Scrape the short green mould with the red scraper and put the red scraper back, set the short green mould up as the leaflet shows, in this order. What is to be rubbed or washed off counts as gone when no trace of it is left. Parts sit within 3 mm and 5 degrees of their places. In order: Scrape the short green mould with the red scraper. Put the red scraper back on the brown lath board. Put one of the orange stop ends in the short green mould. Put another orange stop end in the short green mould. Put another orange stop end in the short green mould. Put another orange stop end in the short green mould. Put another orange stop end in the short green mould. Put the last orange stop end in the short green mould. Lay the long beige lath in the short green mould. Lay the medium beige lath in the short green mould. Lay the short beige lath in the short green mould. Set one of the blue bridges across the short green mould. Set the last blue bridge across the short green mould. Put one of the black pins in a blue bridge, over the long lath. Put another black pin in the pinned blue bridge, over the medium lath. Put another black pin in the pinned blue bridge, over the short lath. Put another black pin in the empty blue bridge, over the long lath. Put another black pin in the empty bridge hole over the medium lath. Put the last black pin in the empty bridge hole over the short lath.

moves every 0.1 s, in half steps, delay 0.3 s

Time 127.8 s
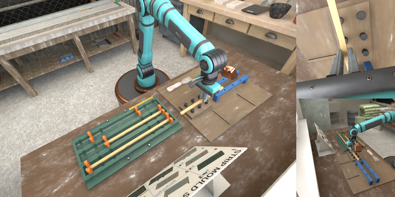C548 R554653379501600500445500584011

R349498472
R350498474
R349496472
R349496472
R349496472
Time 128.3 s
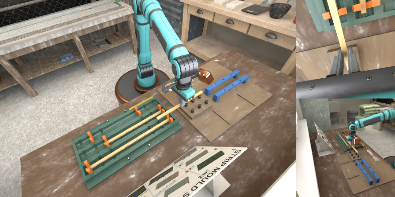C548 R523653372501600500445500584011

R349498472
R349498472
R349498472
R349498472
R348496470
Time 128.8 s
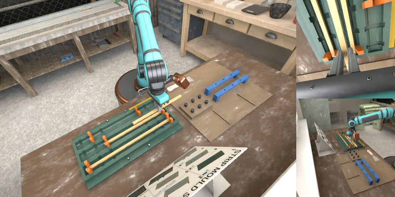C548 R494653366501600500445500583011

R348496470
R349498472
R353504472
R360512474
R386526479
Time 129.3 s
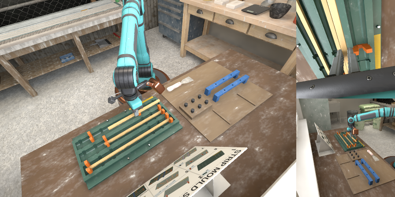C548 R465653360501600500445500584011

R416536484
R451532491
hold
hold
hold
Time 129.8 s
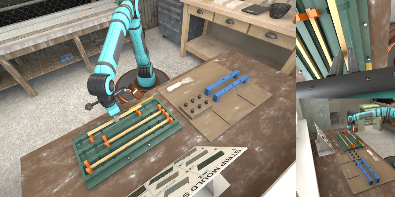C548 R445657356501600500445500584011

hold
R499514503
R499528503
R499540503
R499540503
R499538503
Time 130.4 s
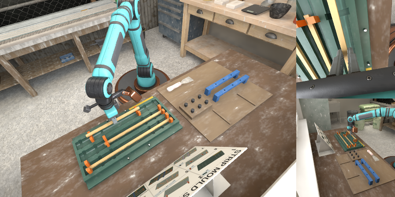C548 R443660356500600500445500584011

R499534503
R499526503
R501514502
hold
hold
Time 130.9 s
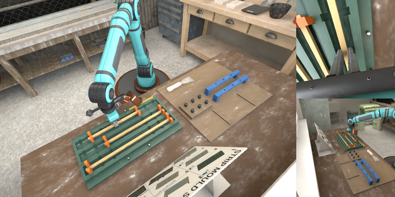C548 R443668356500600500445500584011

R501502502500500500510
R501502502500500500508
hold
R499496503
R499492503
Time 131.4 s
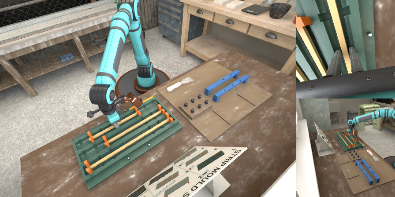C548 R443669356500600500445500584019

R499478503
R504458505
R520434512
R543418522
R579424537
R608442549
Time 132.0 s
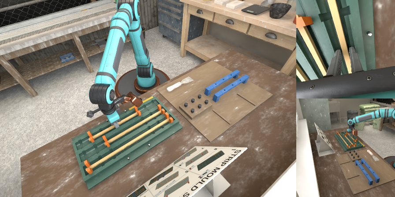C548 R444666356500600500445500584019

R630466560
R640484565
R643494566
R644496565
R644498565
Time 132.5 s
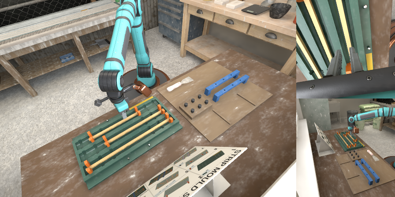C548 R461655363500600500445500584019

R645498567
R645498567
R645498567
R645498567
R645498567
